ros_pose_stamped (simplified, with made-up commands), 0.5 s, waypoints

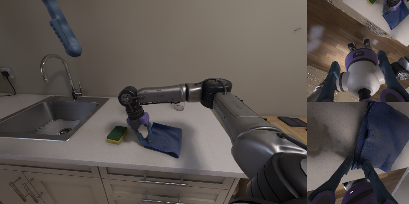R 449 -301 36, -26 -17 -95, -80 -51 31, 26. L 307 -32 416, 0 0 -100, 0 -100 0, 100. Camera 110 -59 420, 69 -58 -44, -64 -77 0
right_pose: {position: {x: 0.4495, y: -0.3013, z: 0.0362}, orientation: {x: 0.867, y: -0.474, z: -0.075, w: 0.138}}
right_gripper: {position: 0.0259}
left_pose: {position: {x: 0.3066, y: -0.0316, z: 0.4164}, orientation: {x: 1.000, y: 0.001, z: 0.000, w: 0.001}}
left_gripper: {position: 0.1000}

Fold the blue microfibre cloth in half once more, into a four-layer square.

right_pose: {position: {x: 0.4716, y: -0.2867, z: 0.0419}, orientation: {x: 0.867, y: -0.474, z: -0.075, w: 0.134}}
right_gripper: {position: 0.0329}
